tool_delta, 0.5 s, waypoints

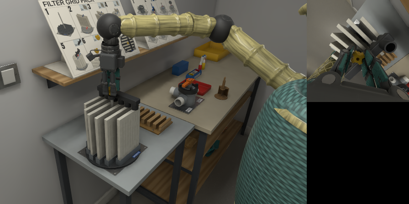R -137 425 840, 0 100 0, 16 0 99, 34. Camera 734, 3 49 87, 100 -6 0

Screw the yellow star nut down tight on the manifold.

R500500499500500569490
